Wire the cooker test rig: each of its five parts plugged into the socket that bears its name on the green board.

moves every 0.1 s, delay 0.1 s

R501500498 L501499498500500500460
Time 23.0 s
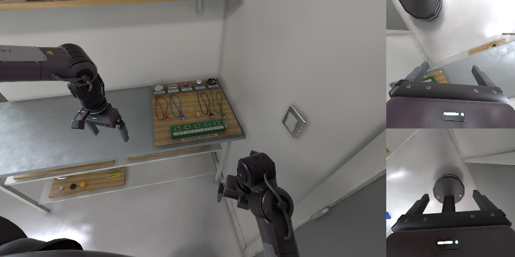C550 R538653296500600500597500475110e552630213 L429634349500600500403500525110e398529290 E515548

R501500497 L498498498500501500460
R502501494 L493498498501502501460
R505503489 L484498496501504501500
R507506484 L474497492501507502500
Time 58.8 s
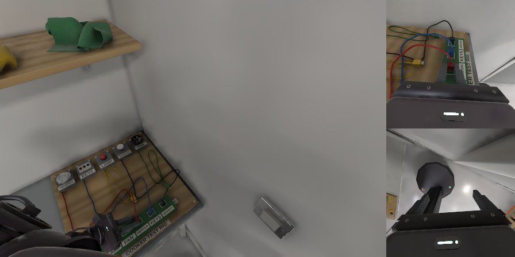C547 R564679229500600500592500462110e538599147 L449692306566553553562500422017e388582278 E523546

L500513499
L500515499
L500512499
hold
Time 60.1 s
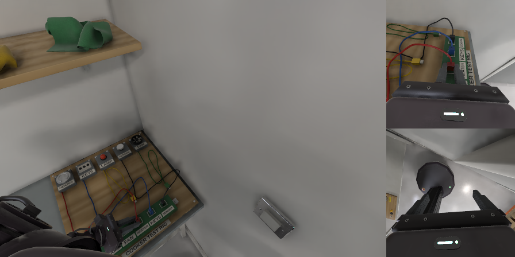C547 R564679229500600500592500462110e538599147 L449693306566553553562500422017e389583277 E523546

hold
hold
L499499498
L495495494497498500500
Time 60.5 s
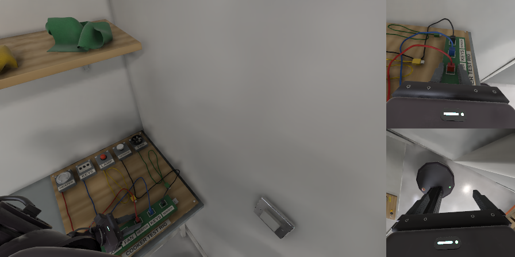C547 R564679229500600500592500462110e538599147 L449693306566553553563500422034e389583277 E523546

L490490491494496501500
L487486493489492501500
L486485497484488502500
L491487505479485502500
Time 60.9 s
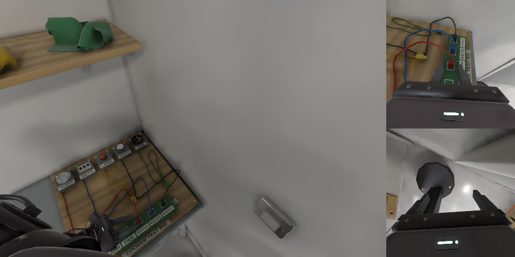C547 R564679229500600500592500462110e538599147 L445689304562559552568493427034e386576278 E523546

L497491512476482503495
L501494518474481503500
L504495521474481503500
L511497529474481503500
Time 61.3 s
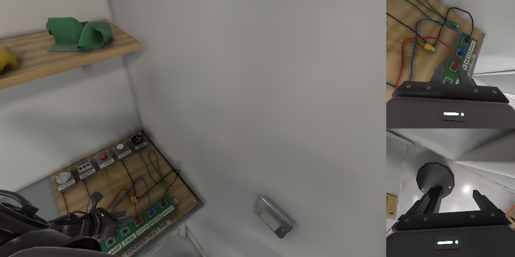C547 R564679229500600500592500462110e538599147 L443685309547578542585474453031e384560279 E523546

L517500535474482503500
L519501539474481503500
L520501540474481503500
L521501541473481504500
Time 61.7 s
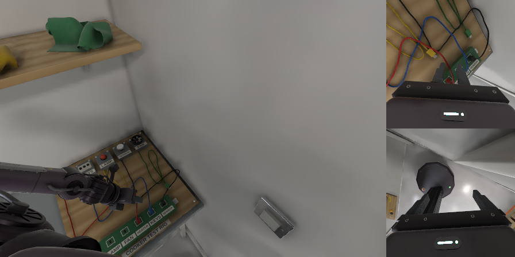C547 R564679229500600500592500462110e538599147 L449684324535592521594467491029e385563282 E523546

L521501538473481504500
L518501531473481504500e541537538
L515501523474481503500
L511502515475482503500
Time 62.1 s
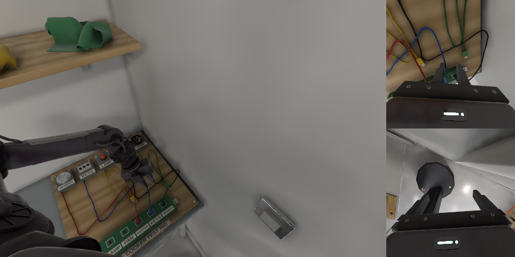C547 R564679229500600500592500462110e538599147 L457685341529595492592475531029e399580296 E523546

L508503508476483503500e552514533
L506502506480486503500e551505530
L504501506485489503500e548502524
L502500504492493502500e532501514
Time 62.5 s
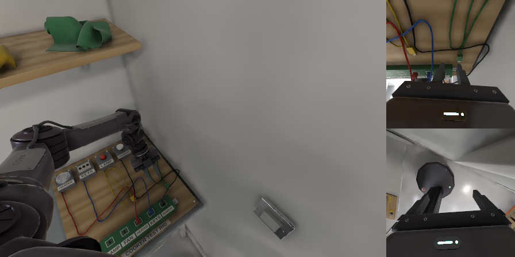C547 R564679229500600500592500462110e537598146 L461686346531589466580495559029e420586310 E523546

hold
hold
hold
hold
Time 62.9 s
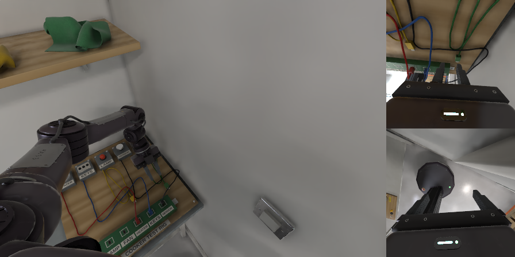C547 R564679229500600500592500461110e537598146 L462686348532587461577500564029e427587313 E523546

hold
L508505497
L516511496e512504503
L520514495e516504504
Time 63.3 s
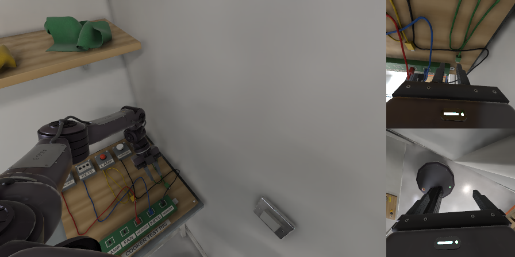C547 R564679229500600500592500462110e538598147 L463687348532587461577500564029e428587313 E523546

L521516495e519506503
L516521496e525510502
L510523497
L505517498
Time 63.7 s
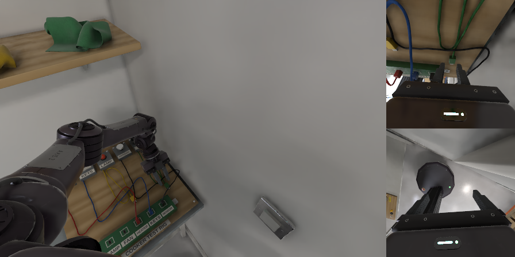C547 R564679229500600500592500462110e537598147 L471695346532587461577501564029e437590314 E523546

L501510498
hold
L500500499
hold
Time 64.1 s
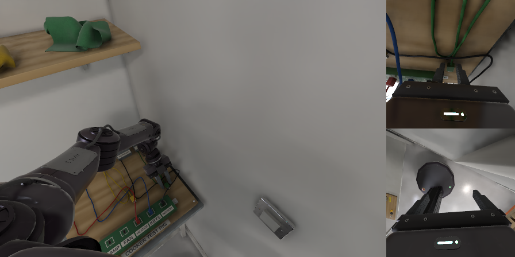C547 R564679229500600500592500462110e537598146 L472701346532587461577501564029e444593314 E523546

L501498498500500500471
hold
L500499499
hold
hold
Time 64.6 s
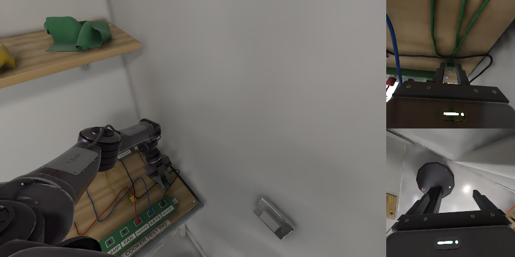C547 R564679229500600500592500462110e537598146 L472701346532586461577500564022e445594314 E523546

hold
hold
hold
L504497492
L507494489502502500500
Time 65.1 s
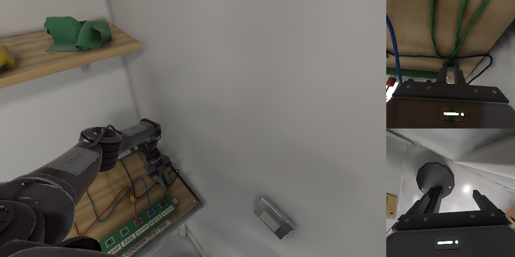C547 R564679229500600500592500462110e537598146 L472701346532587461577501564017e445594314 E523546

L505487491506505499500
L502480493510508498500e452491490
L498475493514510498500e449490484
L494473491517512498500e448489478
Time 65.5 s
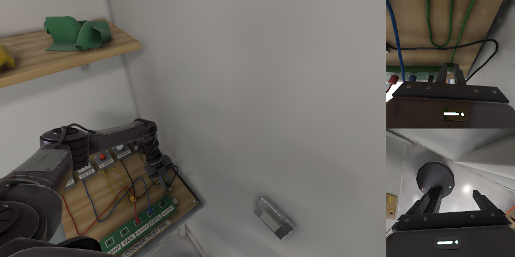C547 R564679229500600500592500462110e537598146 L474694343530590469582493556017e427591311 E523546

L490470490519514497500e449485475
L486470486521516497500
L483472481523517497500
L478480473522516497500
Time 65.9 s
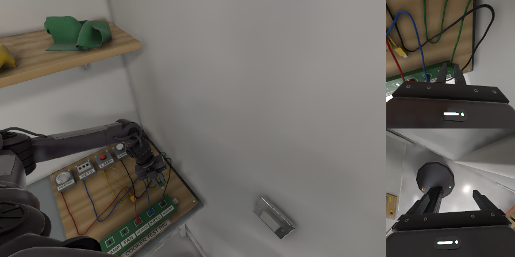C547 R564679229500600500592500462110e537598147 L468682338528596492592476532017e404583300 E523546

L472489466520515497500
L470494463520515497500
L469495463520515497500
L470494464520515497500
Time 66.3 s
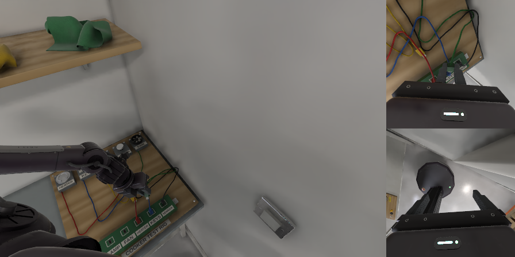C547 R564679229500600500592500462110e538599147 L455677324532594515595468500017e387565285 E523546

L470494465520515497500
L472496467521514497500
L475499470522515497500
L483505476524516497500
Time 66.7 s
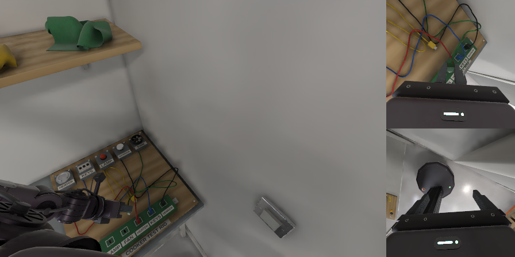C547 R564679229500600500592500462110e537599148 L442676309541585534590469470017e383549276 E523546

L491512481525517497500
L496516483525518497500
L498516484525517497500
L500516486523516497500
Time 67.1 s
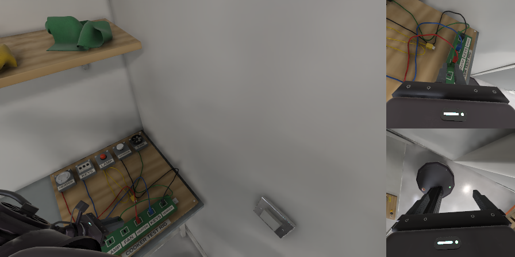C547 R564679229500600500592500462110e538599147 L438682300555567549576483438017e384560278 E523546

L501514489520514498500
L501511494515509499500
L502508498509505499500
hold
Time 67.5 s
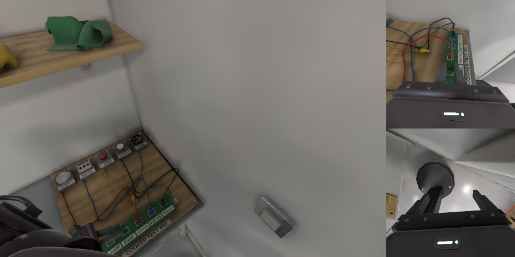C547 R564679229500600500592500462110e537599148 L438688296566552554563499423017e387579277 E523546

hold
hold
L501499500500500500500
L501500500
L501502501499500501500
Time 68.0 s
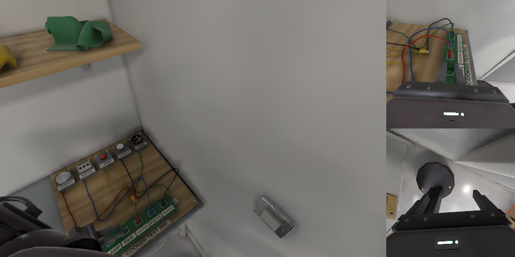C547 R564679229500600500592500462110e537599147 L438688296567551554562500422017e387581276 E523546

L502504503498501502500
L503505503
L503506502
L502508500
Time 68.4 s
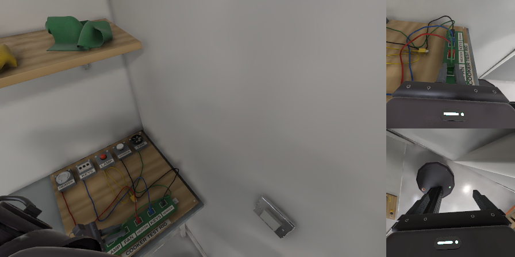C547 R564679229500600500592500462110e537599147 L439690298567553552562500421017e387581277 E523546

L501510499
L501514500
L501516500e506512502
L501513500498499502500
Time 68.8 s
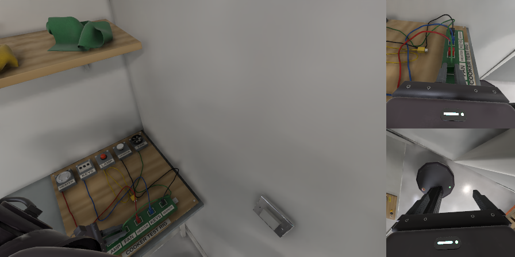C546 R564679230500600500592500462110e538599148 L438693299568550553562500421017e388585277 E523546

hold
hold
hold
L501505500
L501499501
